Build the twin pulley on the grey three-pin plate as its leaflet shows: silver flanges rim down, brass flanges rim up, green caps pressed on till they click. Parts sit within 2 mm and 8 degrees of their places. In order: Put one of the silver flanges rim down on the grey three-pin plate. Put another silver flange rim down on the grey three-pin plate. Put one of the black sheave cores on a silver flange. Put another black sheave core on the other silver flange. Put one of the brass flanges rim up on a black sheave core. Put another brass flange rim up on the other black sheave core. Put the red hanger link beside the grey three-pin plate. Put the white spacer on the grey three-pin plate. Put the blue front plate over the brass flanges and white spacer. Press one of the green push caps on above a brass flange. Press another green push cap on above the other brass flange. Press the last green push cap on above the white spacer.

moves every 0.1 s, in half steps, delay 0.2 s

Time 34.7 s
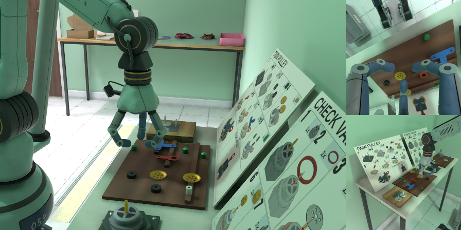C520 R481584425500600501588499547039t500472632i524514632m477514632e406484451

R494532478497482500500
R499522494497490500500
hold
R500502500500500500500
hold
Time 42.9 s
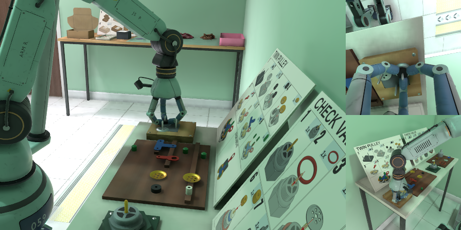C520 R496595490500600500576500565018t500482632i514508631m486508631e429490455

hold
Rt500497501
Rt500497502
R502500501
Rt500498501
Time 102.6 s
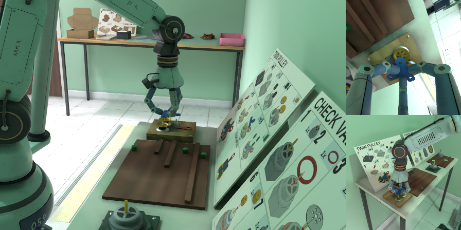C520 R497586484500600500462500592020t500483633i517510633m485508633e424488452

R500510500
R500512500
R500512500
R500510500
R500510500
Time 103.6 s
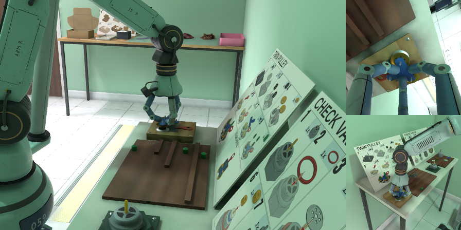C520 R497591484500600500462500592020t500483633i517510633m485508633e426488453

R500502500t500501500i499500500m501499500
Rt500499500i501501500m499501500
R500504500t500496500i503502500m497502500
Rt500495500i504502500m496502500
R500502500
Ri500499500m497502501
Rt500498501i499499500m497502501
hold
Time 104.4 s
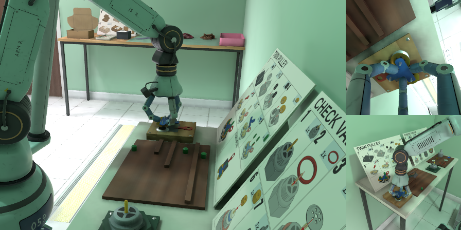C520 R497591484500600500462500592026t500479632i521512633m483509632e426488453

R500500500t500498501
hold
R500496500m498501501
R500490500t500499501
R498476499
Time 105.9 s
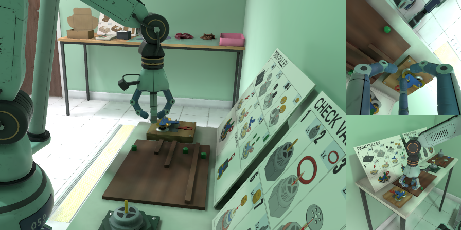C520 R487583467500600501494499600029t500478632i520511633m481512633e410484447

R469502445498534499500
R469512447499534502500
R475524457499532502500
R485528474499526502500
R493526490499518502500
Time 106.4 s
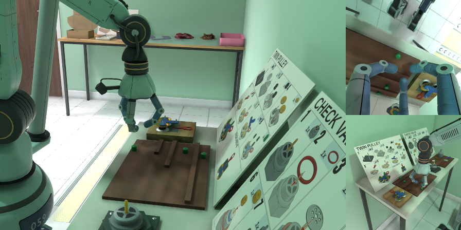C520 R478585452500600501526499597029t500478632i520511633m481512633e400483448

R498516499497510500500
R500504500
R500500500500500500500
hold
hold
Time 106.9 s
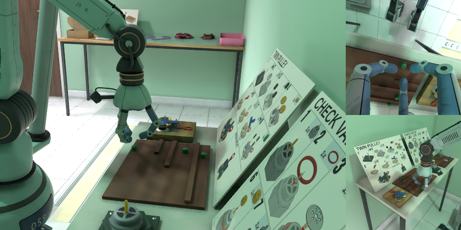C520 R476590449500600500540500592029t500478632i520511633m481512633e400483448

hold
hold
R502510501t500501500i498499499m502498499
R502522501t500503499i495497498m505497497
R502530501t500501500i499499500m501499499
R500530500t500502499i497498498m503498498
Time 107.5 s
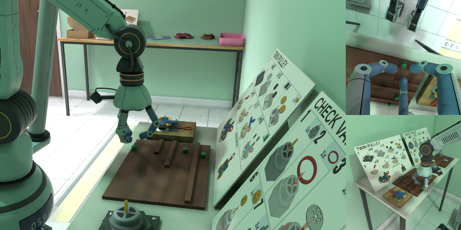C520 R476590449500600500540500592029t500478632i520511632m481511633e401483448

R500524500t500499500i500500501m500500501
R500516500t500502499i497498499m503498499
R500508500t500499501i501501501m498501501
Rt500502500i498499500m501499500
Rt500500501i501501501m498501501
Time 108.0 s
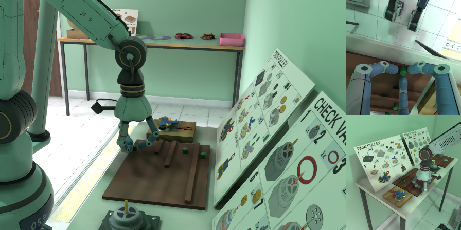C520 R476597449500600500540500592022t500480631i516509631m485509631e405484448

Rm499501501
Rt500504501i497498501m503498501
hold
Rt500505500i496498500m504498500
Rt500505500i495497500m504498500
Rt500504500m504498500
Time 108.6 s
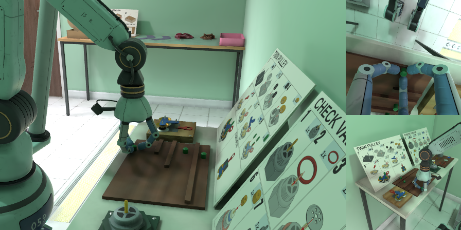C520 R476597449500600500540500592017t500484633i514508633m486508633e406484448

Rt500500499i499499499m501500499
Rt500504496i493496494m507496494
Rt500509493i487493489m513492489
Rt500512492i484491486m516490487
Rm515491488
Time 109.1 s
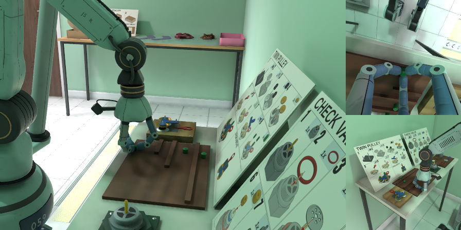C520 R476597449500600500540500592010t500487632i511506632m489507632e405484448

Rt500511492
hold
hold
R500492500
R500482500
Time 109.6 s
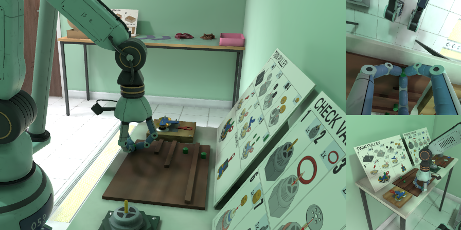C520 R476597449500600500540500592009t500487631i510506631m489506631e406484448

R500466503
R504452508
R515448531
R529454559
R541474580
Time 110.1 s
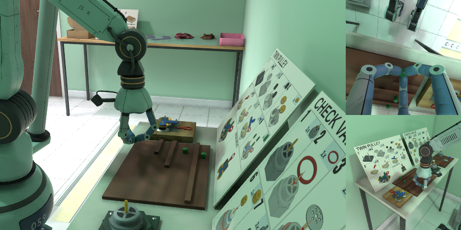C520 R476590450500600500540500592009t500487631i510506631m489506631e401483448

R546492593
R549500598
R549500598
R545502590
R541502582
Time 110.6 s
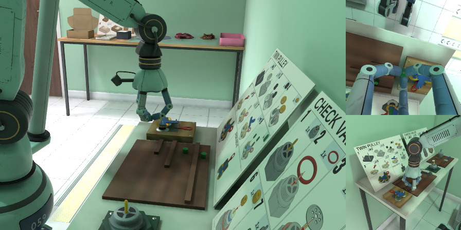C520 R487584471500600499540501592009t500488631i510506631m489506631e412485447

R529504559
R517504535
R507502515
hold
hold
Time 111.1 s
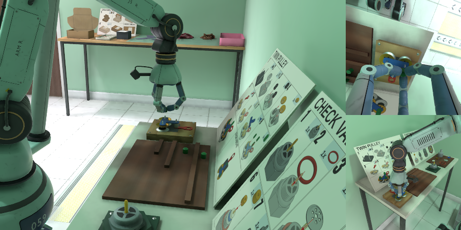C520 R496584489500600499540501592009t500488631i510506631m489506631e425488453

hold
hold
hold
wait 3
R498506499
R498512499
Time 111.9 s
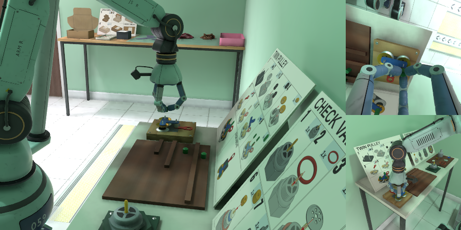C520 R496584490500600500540500592009t500488631i510506631m489506631e425488453

R500514497
R501512498
R500510500
R499510502
R500512500
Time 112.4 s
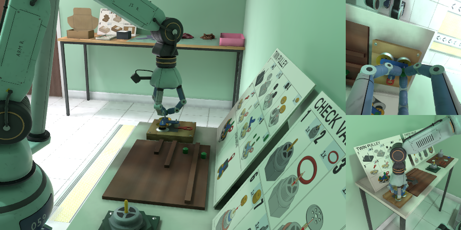C520 R496587489500600500540500592009t500488631i510506631m489506631e426488453

R500512500
R500512500
R500512500
R501512498
R501516498
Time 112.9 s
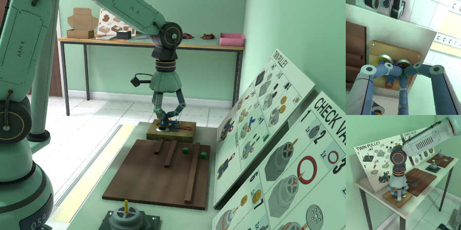C520 R496590489500600500540500592009t500488631i510506631m489506631e427489454

R501516498
hold
R502510501
R502506501
R501502498
R501500498
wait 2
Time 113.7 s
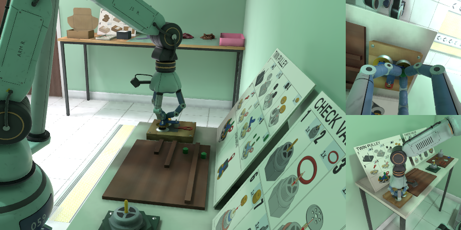C520 R496590489500600500540500592009t500487631i511506631m490506631e427489454

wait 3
Rt500509494i488493491m512493491
Rt500503498i495498497m504497497
Rt500499500i501500500m499500500
Rt500497500i503502500m497502500
R500502500t500495500i504502500m496502500
hold
Rt500498500
Rt500499501i501501501m498501501
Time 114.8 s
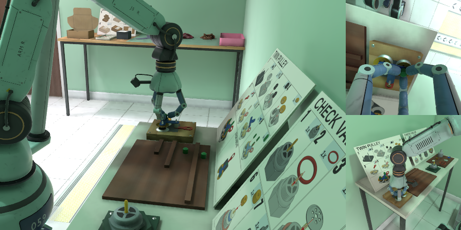C520 R496590489500600500540500592015t500484631i514507631m487508631e427489454

Rt500499501i501501501m498501501
Rt500499501i501501501
R500498500i501501501
R500494500
R500490500
R501478498
R503466492500498500500
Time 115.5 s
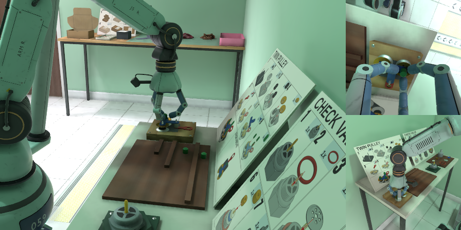C520 R496590489500600500540500592022t500481632i516509633m484509632e427489454

R511464468500490500500
R518474441500482500500
R524486423500474500500
R529496417500470500500
R530500413498468499500
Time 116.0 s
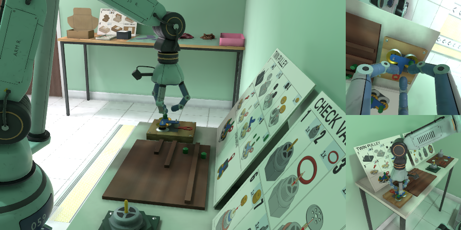C520 R498583483500600500533500594022t500481632i516509633m484509632e424488452

R530500413498468499500
R529500414498466499500
R526504417497468500500
R523516425497470500500
R518528441498472499500
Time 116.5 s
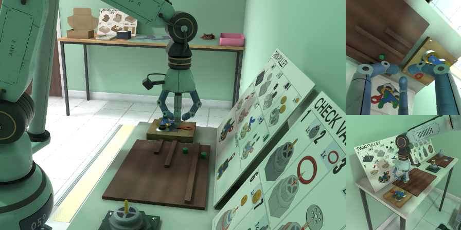C520 R506582460500600501504499600022t500481632i516509633m484509632e425488449

R512532467498480499500
R504528488498488499500
hold
R500504500
hold
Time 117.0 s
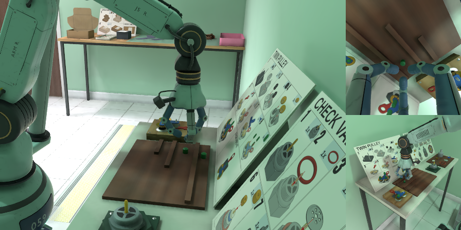C520 R510588447500600501482499598022t500481632i516509633m484509632e430490448

hold
hold
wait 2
R500512500
R498524499
R498530499
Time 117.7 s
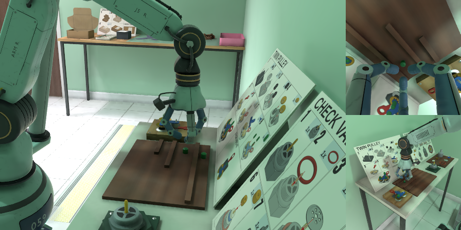C520 R510589447500600500482500598022t500481632i516509633m484509632e430490448

R501528498
R500524500
R500516500
R500508500
hold
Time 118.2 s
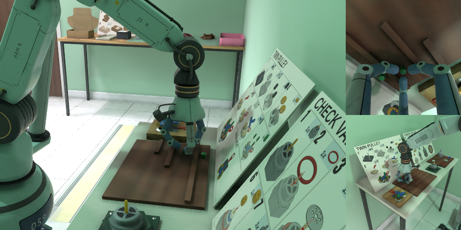C520 R510596447500600500482500598022t500481632i516509633m484509632e433492448

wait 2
Rt500505500i496497500m504498500
hold
Ri495497500
Rt500504501i495498500m504498501
Ri495498500m504498501
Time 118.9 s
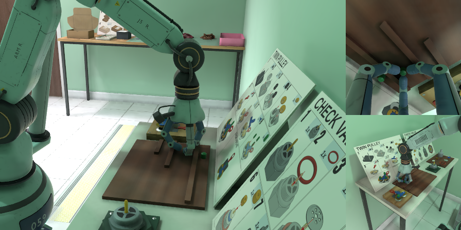C520 R510597447500600500482500598015t500485632i514508633m486508632e434492448

Rt500499500i499500499m501500500
Rt500504496i493496494m506496494
Rt500509492i487492488m512493488
Rt500511491i485491487m515491487
Rt500509493i487493490m513493490
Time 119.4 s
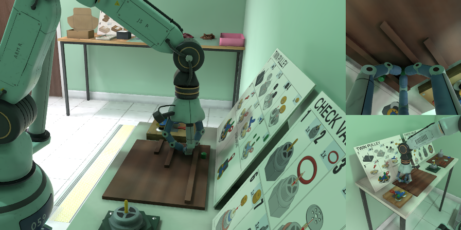C520 R510597447500600500482500598009t500487632i510506632m489507632e433492448

Rt500510493
Ri486492489m514492489
Rt500511493m514491488
Rt500511492i485491488m515491487
hold
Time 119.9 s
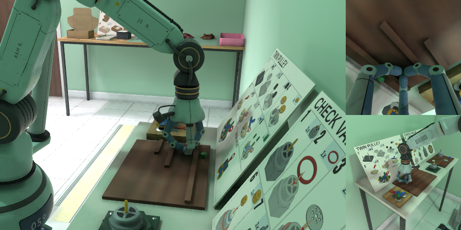C520 R510597447500600500482500598008t500488632i510505631m489506632e434492448

R500496500
R500490500
R500480500
R500470500
R496458509
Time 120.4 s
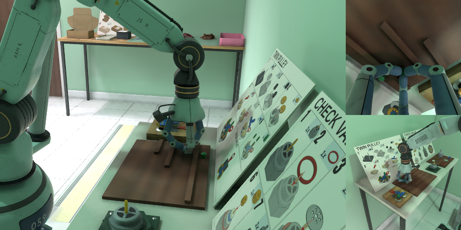C520 R510596447500600500482500598008t500487632i510505632m489506632e433492448

R489444524500502500500
R480450545500504500500
R468472566500506500500
R461490580500508500500
R460498585502508501500
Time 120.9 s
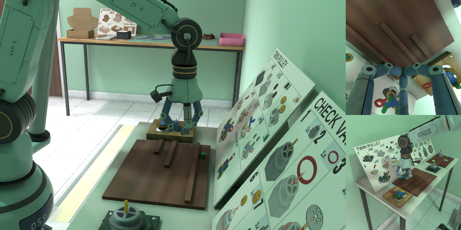C520 R507584452500600500484500599008t500487632i510505632m489506632e426489449

R461500580502508501500
R465502574502506501500
R473502557502504501500
R484504535502504501500
R491504518
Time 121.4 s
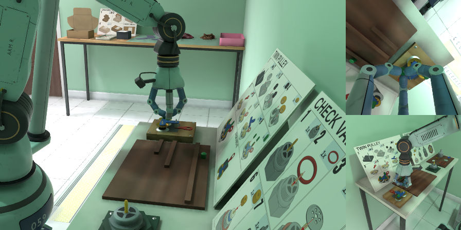C520 R497583473501600499490501600008t500487632i510505632m489506632e420487450

hold
hold
hold
hold
hold
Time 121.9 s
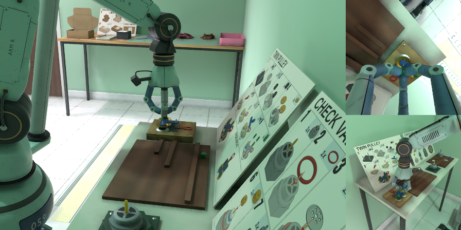C520 R495583478500600500492500600008t500487632i510505632m489506632e420486450

Rt500512491i486491489m515490486
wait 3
R497506500
R496512499
R497512500
R498510499
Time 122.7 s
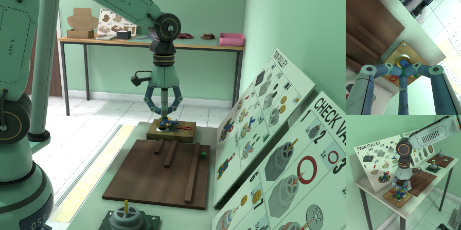C520 R495584478500600500492500600008t500487632i510505632m489506632e420486450

R500510500
R500512500
R500512500
R500512500
R500512500
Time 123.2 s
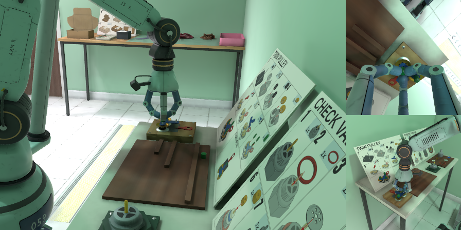C520 R494587478500600500492500600008t500487632i510505632m489506632e421487450

R500512500
R502514501
R502518501
hold
Rt500512493i484491488m515491488
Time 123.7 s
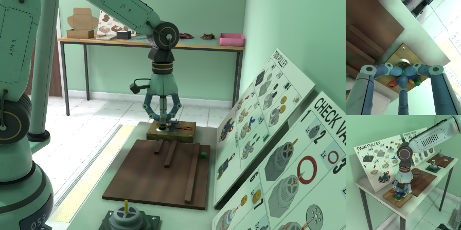C520 R494589478500600500492500600008t500487631i510505631m489506631e421487450

R502512501
R502508501
R502504501
R502502501
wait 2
R502508501
R502512501
R502516501
R502520501
